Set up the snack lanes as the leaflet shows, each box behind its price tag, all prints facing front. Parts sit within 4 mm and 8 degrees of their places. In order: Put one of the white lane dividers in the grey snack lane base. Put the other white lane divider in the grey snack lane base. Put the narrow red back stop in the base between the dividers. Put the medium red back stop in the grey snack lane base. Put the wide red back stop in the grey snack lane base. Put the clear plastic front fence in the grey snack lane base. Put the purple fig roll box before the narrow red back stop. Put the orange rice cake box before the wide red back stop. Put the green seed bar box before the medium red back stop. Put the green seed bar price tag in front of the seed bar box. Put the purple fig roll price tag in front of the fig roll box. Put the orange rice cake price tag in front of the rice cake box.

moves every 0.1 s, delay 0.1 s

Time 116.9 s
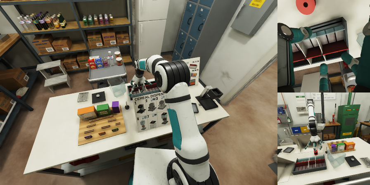C549 R496672415495600507438492578078t500453647i609465633m528538647r472538647l388463630e528563325

R468476477499482500500
R468477476500481500500
R467478476500481501500i502499498
R468480476500482501500
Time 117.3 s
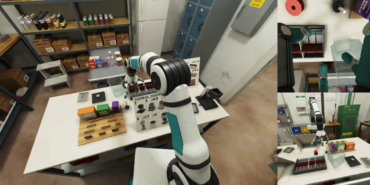C549 R479661404494600505417492555079t500453647i609465632m528538647r472538647l387463629e523556315

R468482476500482500500
R468485477499482500500i504499496
R469490478499481501500
R471496478500481501500
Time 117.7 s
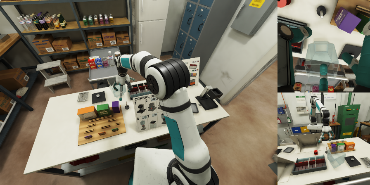C549 R467655395493600503406492533079t500453647i609464633m528538647r472538647l387463629e519554312

R473503479500482500500
R475515481500482500500
R478528484500482501500
R485538488500486501500
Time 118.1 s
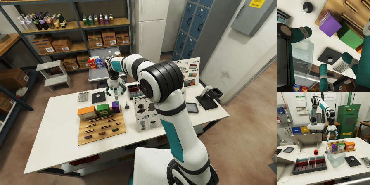C549 R453659386492600500400492501079t500453647i610465632m528538647r472538647l387463629e513556310

R491541492500490501500
R496537495
R499529497500499500500
R501519498
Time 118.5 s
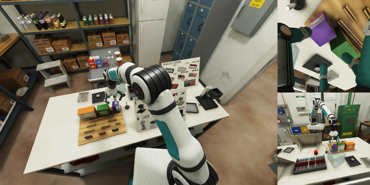C549 R449676383492600499401491489079t500453647i610465632m528538647r472538647l387463629e508562314

R501511499
R501504499
hold
hold
